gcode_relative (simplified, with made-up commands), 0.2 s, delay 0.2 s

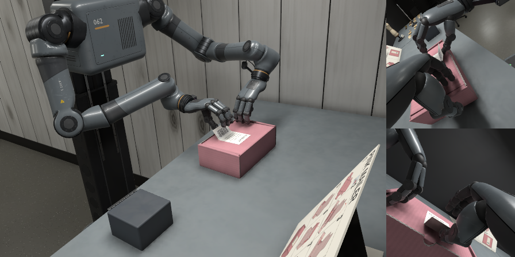R 513 73 116, 69 2 -72, 72 2 69, 39, tips 17 19 123, 26 75 125, 6 74 125, -15 75 121. L 509 211 94, -9 -3 -100, -3 100 -3, 47, tips 17 -15 124, 26 -78 125, 6 -79 124, -15 -79 121. Base. Camera 1158 -808 627, -60 68 -43, 77 63 -8

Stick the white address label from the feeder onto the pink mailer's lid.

T1 G91 G1 X-1.7 Y-0.5 Z-1.0 A0.0 B0.0 C0.0 S31.5
T1 M100 (thumb) -0.1 1.0 0.5
T1 M100 (index) 0.0 -2.4 0.0
T1 M100 (middle) 0.0 -3.5 0.8
T1 M100 (ring) 0.3 -2.0 0.0
T2 G91 G1 X0.0 Y0.0 Z0.0 A0.0 B0.0 C0.0 S49.5
